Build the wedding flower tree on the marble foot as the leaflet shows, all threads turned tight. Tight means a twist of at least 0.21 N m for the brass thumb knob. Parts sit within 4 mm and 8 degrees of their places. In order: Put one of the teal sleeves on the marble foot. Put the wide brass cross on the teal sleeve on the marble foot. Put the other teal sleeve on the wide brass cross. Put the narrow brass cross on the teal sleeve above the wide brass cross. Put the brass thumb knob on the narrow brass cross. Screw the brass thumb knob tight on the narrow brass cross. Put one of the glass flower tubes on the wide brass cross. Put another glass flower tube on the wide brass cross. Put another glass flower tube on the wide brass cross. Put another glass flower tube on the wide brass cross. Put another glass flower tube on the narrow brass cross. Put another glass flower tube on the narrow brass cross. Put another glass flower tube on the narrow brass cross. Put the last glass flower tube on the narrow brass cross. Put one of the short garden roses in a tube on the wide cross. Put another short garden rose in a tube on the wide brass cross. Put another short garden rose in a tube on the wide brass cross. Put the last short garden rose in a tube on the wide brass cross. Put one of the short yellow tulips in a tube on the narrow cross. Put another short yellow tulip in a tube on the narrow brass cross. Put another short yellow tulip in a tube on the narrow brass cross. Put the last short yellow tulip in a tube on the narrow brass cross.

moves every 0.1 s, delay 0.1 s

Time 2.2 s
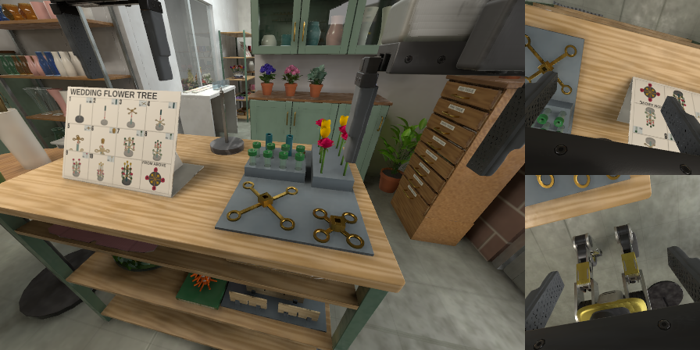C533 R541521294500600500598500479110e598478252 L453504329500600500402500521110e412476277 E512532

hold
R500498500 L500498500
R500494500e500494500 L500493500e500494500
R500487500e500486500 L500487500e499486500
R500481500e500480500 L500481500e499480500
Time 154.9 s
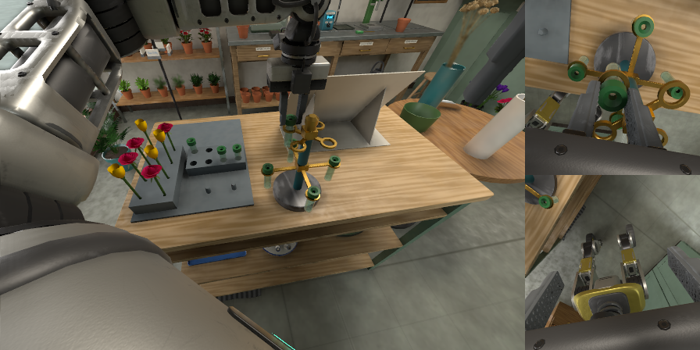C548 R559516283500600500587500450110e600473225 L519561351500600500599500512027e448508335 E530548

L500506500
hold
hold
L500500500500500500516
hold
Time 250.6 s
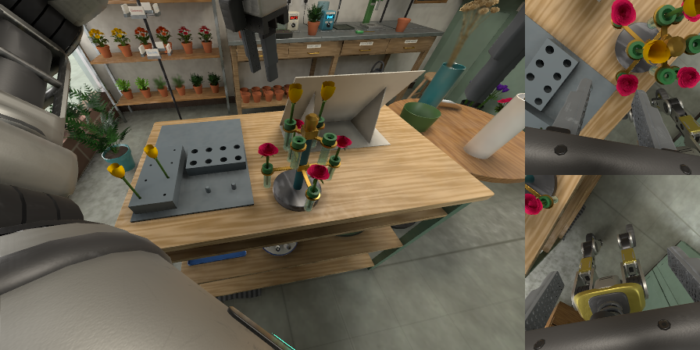C548 R559515283500600500587500450110e600473225 L497535350518597515563500422044e420511327 E530548

L449520497499489501500
L449521497500489501500
L448520496500488501500
L448520496499488501500
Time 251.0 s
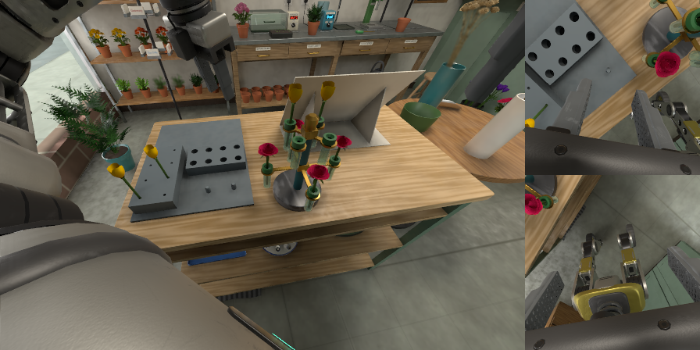C548 R559515283500600500587500450110e600473225 L475543349515597517575501434044e403519315 E530548

L449520497499488500500
L449520497500489500500
L449520496500488501500
L449521496499488501500
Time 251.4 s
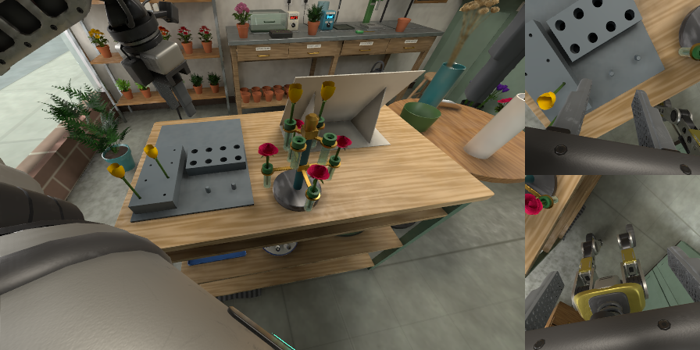C548 R559515283500600500587500450110e600473225 L453552347511598519586500448044e390526298 E530548

L451523497499489501500e482517459
L456528497500490500500
L465532498500492500500
L477530498500495501500
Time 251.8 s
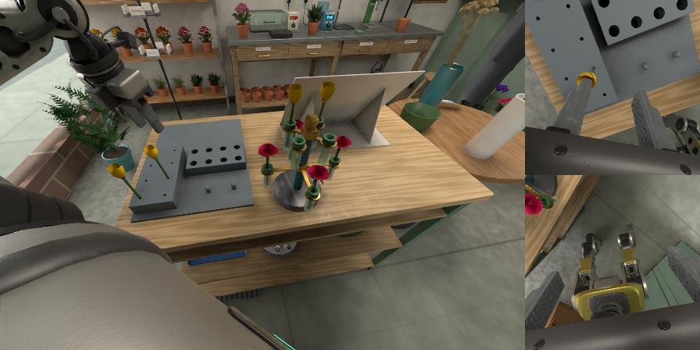C548 R559516283500600500587500450110e600473225 L434563346508598520593500463044e383533282 E530548

L489523499
L497513500500499500500
hold
hold
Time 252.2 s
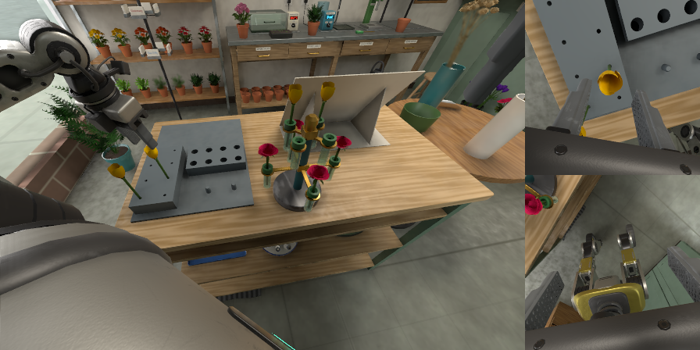C548 R559516283500600500587500450110e600473225 L429572346507598520594500466044e382533278 E530548

L500500500
L500502500
L500510500
L499518501
L499524502e500503498
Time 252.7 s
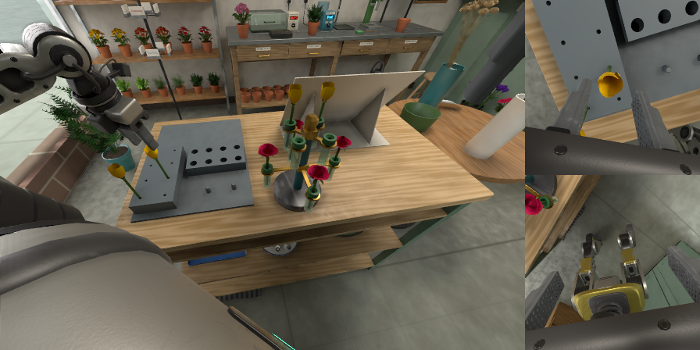C548 R559516283500600500587500450110e600473225 L429575346507598520594500466044e382533278 E530548

L500524503500501500497
L501518503500501500496
L501510502
L500505501500500500497
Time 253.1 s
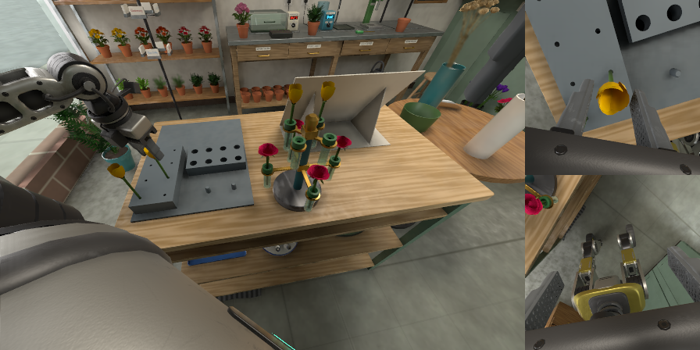C548 R559515283500600500587500450110e600473225 L429583347507598520594500465040e382533278 E530548

hold
hold
L500499500500500500497
hold
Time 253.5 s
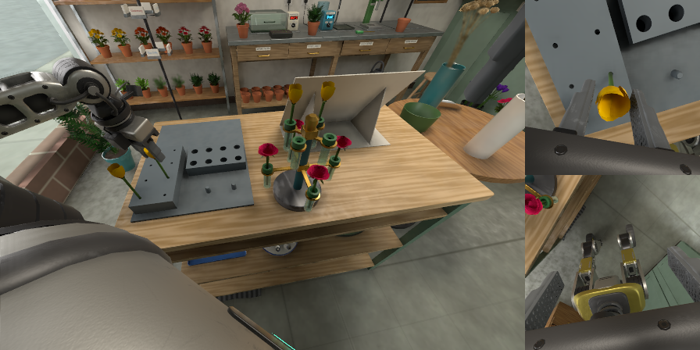C548 R559515283500600500587500450110e600473225 L429584347507598520594500465037e382533278 E530548

L500500500500500500497
hold
L500500500500500501497
hold
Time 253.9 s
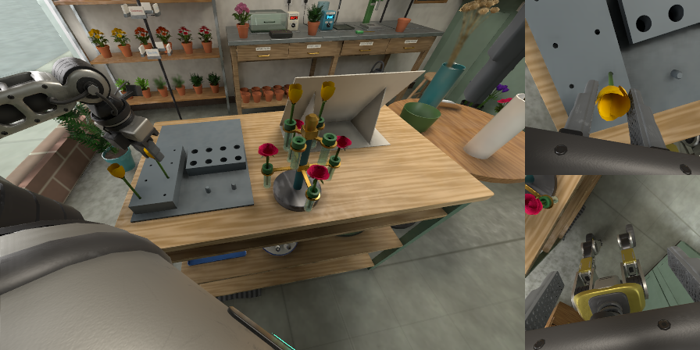C548 R559515283500600500587500450110e600473225 L429584347507598520594500465029e382533278 E530548

L500500500500500500500
hold
L500500500500500500497
L500500500500500500496
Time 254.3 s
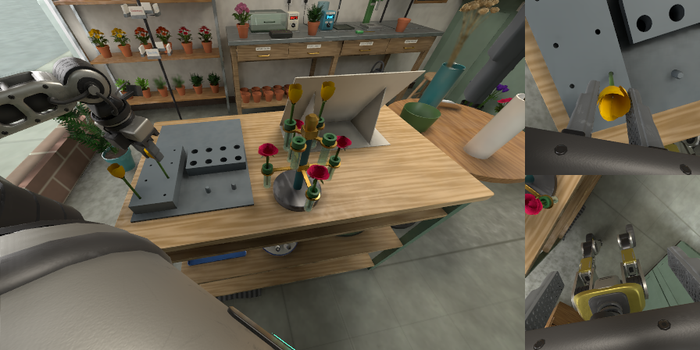C548 R559515283500600500587500450110e600473225 L429584347507598520594501465028e382533278 E530548

L500500500500500500509
L500500500500500500497
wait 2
L500500500500500500496
L500500500500500500509
hold
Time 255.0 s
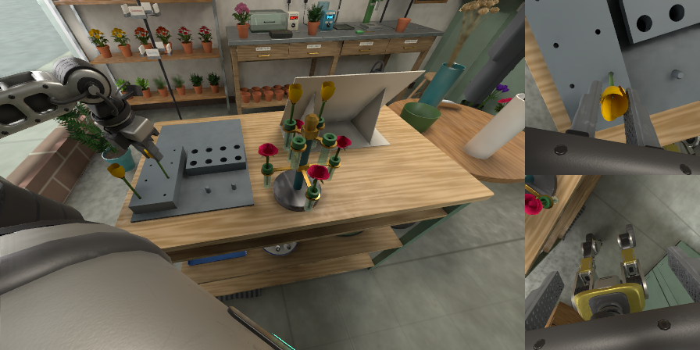C548 R559515283500600500587500450110e600473225 L429584347507598520594501465023e382533278 E530548

L500500500500500500497
hold
hold
L500500500500500500496
L500500500500500500509
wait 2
L500489500
L500478500
L501471500
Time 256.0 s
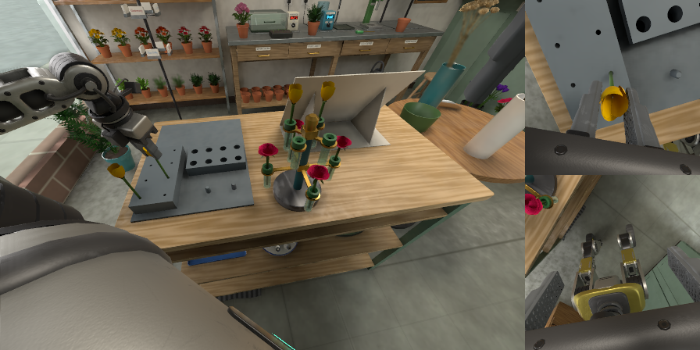C548 R559515283500600500587500450110e600473225 L429579347507598520594501465024e382533279 E530548

L504468499
L515465498499505500500e503500515
L528463497499510500500e506497525
L539465495499513500500e511492534
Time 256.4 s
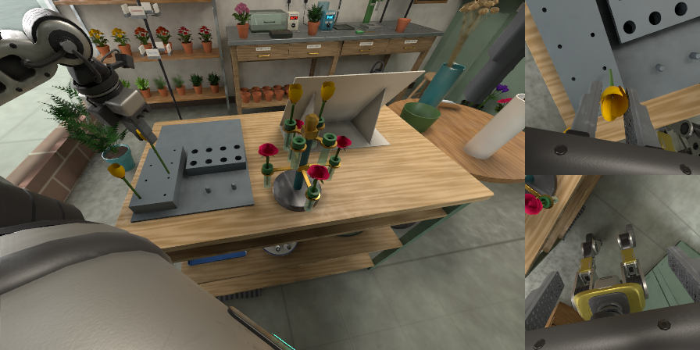C548 R559515283500600500587500450110e600473225 L433567346508598519592500460024e383532282 E530548

L545469494499515501500
L549472493499516501500
L550473493499516500500
L551474493500517500500
